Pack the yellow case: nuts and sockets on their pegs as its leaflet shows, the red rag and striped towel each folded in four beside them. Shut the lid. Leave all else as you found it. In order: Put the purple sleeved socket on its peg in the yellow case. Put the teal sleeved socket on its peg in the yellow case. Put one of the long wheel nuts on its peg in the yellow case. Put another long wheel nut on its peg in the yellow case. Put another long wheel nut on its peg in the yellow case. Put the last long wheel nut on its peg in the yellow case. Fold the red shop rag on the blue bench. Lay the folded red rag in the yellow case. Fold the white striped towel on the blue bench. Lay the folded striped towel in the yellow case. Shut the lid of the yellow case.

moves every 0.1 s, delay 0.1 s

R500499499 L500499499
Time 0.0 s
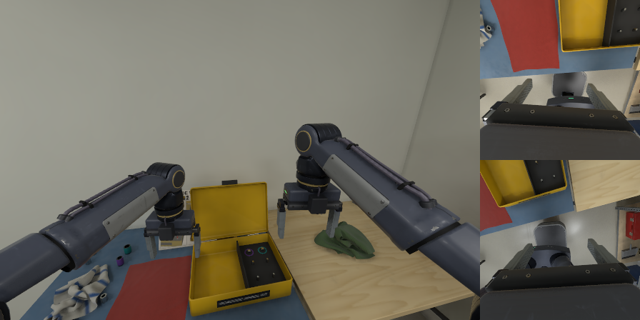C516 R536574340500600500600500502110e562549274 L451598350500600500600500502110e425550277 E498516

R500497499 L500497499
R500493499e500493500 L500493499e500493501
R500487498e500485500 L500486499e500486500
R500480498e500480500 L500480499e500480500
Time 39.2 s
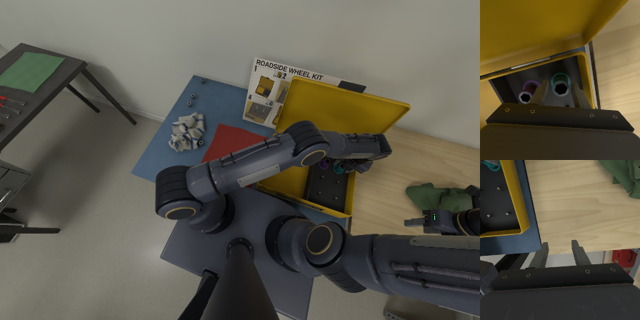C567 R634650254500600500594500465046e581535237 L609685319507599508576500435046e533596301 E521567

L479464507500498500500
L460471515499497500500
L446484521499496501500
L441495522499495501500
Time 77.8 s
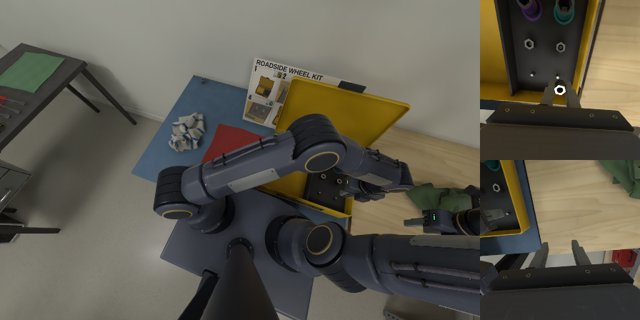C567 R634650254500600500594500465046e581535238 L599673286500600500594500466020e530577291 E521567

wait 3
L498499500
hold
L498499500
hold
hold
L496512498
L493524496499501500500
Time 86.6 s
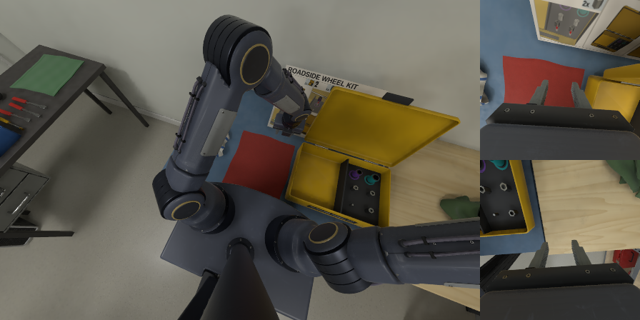C567 R660650242500600500593500464046e597544247 L542669356505598520596501472046e492552321 E521567

L462504552504498499500
L462503552504499499500
L462503552505499499500
L462503552505498499500
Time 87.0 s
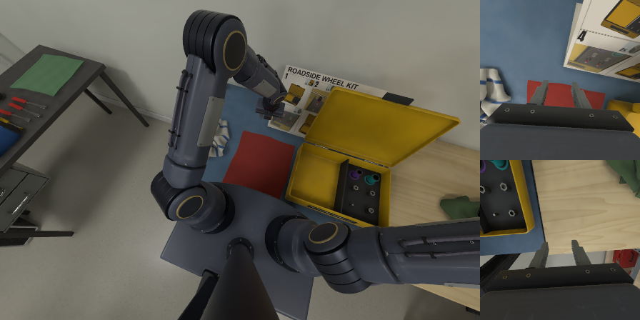C567 R660650242500600500593500464046e597544247 L526671379506597525596501474046e482555331 E521567

L462504553505498498500
L462504552504499498500
L463503553504499499500
L463503553505498499500
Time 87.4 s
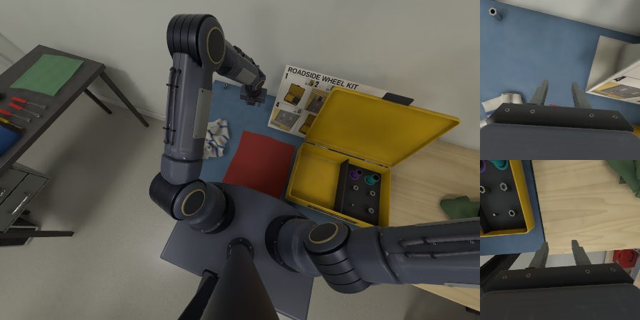C567 R660650242500600500593500464046e597544247 L510672401507595531597500476046e472561340 E521567

L463504552505498499500
L463503551504499499500
L462503552504499499500
L462503552505499498500
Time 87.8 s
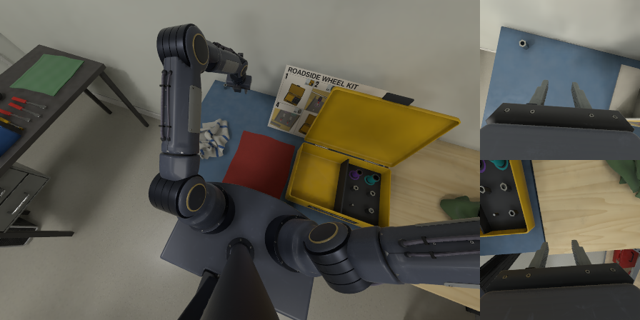C567 R660650242500600500593500464046e597544247 L495674424508593537597501478046e461571349 E521567

L464503551505498498500
L465503549504498499500
R499499500 L472502539503499499500
L478501529503499499500
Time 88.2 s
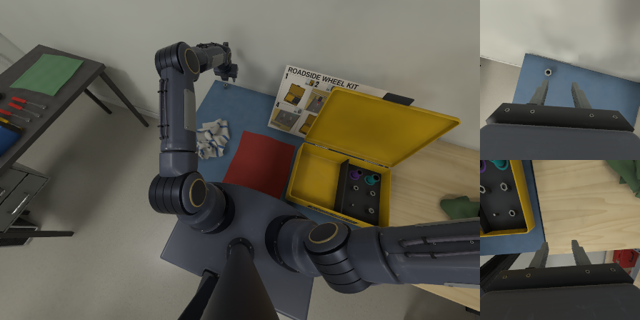C567 R661649242500600500593500464046e598544247 L480676447509590542598500480046e453586356 E521567

L489500515
L497500505
L500499500
hold
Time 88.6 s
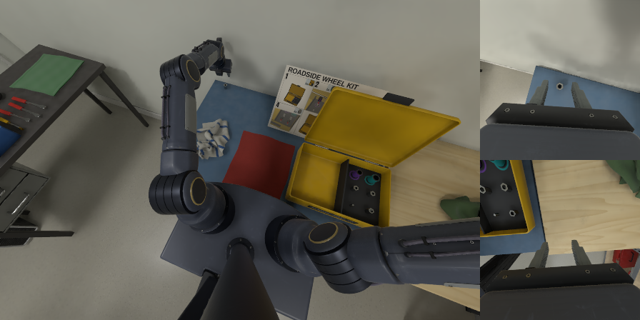C567 R660649242500600500593500464046e598544247 L474677455509589544598499481046e452595358 E521567

hold
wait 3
L500499500
hold
L501499499
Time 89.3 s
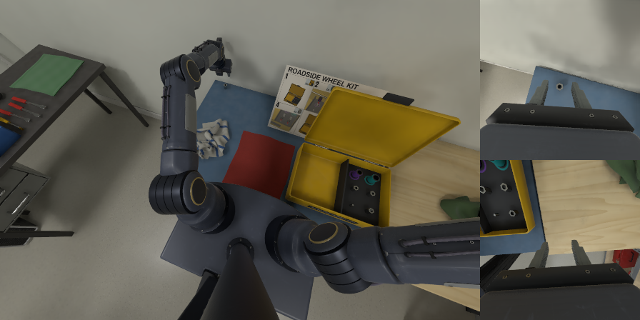C567 R660649242500600500593500464046e598544247 L474676455509589544598500481046e452595358 E521567

hold
hold
L499515498501495500500
L500530497501490500500
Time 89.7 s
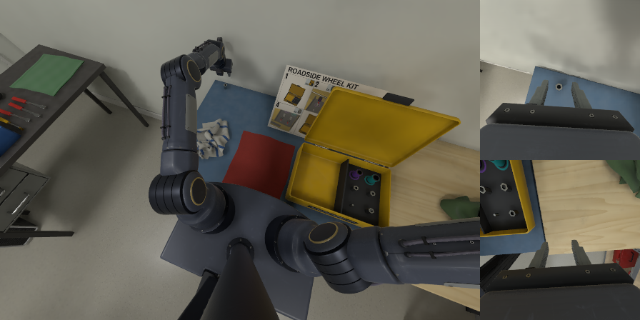C567 R660649242500600500593500464046e597544247 L475676455509589544598500481046e452595358 E521567

L501535497500491500500
L500530499500494500500
L499529498
L499524499
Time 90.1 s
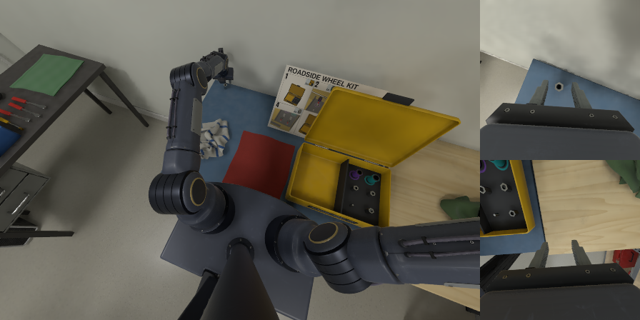C567 R660649242500600500593500464046e597544247 L475690454504589545600500493046e456603359 E521567

L499514499
hold
hold
hold
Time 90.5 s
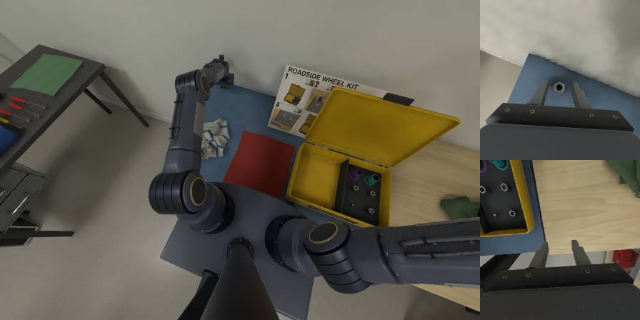C567 R660649242500600500593500464046e597544247 L475697454503589545600500493046e457608360 E521567

L499499499500500500460
L499499499500500500460
L500499499501500500460
hold
L500500499500500500460
L499499500500500500472
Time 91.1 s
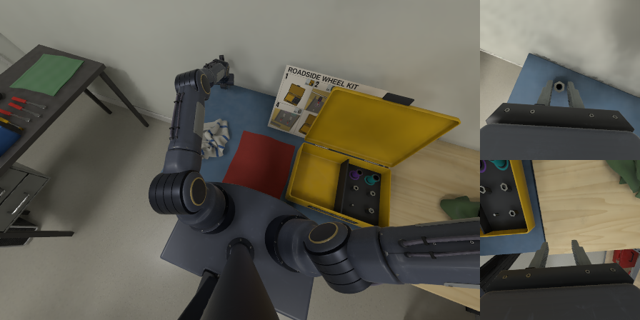C567 R660649242500600500593500464046e597544247 L475697454503589546600500493021e457607360 E521567

hold
hold
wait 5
Le494505501
hold
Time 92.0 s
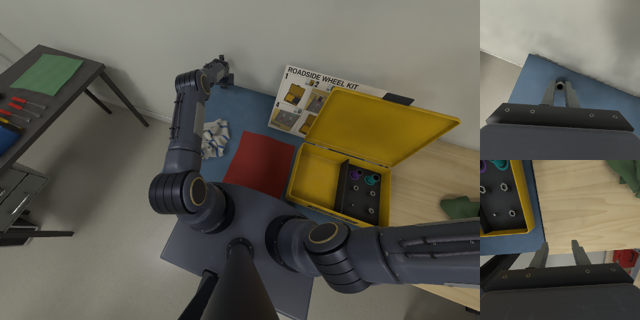C567 R660649242500600500593500464046e597544247 L475697454503589546600500493018e456608360 E521567

Le491507501
Le490507500
L499489499
L500470499
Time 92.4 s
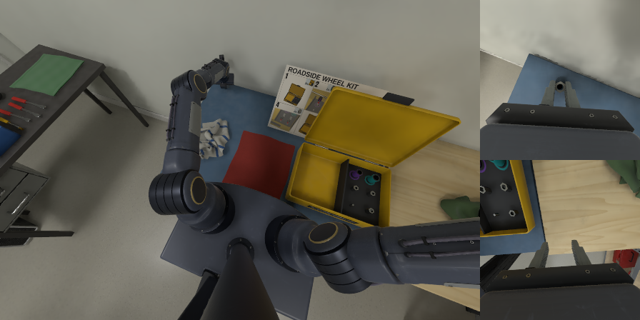C567 R660649242500600500593500464046e597544247 L475696454503589546600500493018e453610360 E521567

L502451496
L506440491e492454492
L516446479
L529464464499502500500
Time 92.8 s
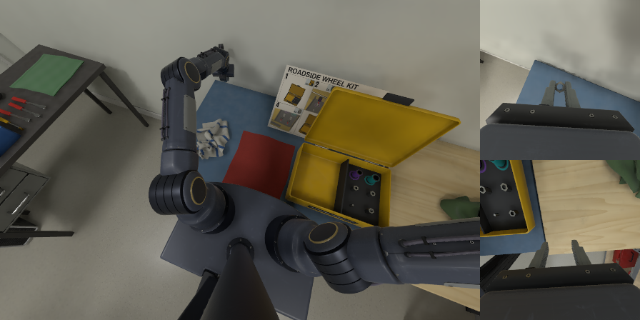C567 R660649242500600500593500464046e597544247 L476679453503589546600500493018e450595358 E521567

L538482454499503500500
L541493450500503500500
L542499448500502500500
L543500447499502500500e527473484
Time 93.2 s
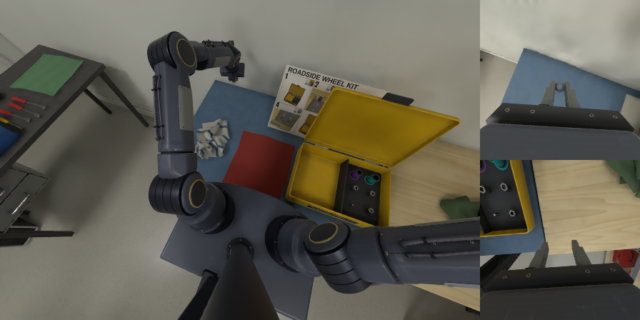C567 R660649242500600500593500464046e597544247 L491669435505589546599500490018e455575351 E521567

L541500449499503500500
L540500449
R499499499 L542500448500502500500
L543500447500503500500
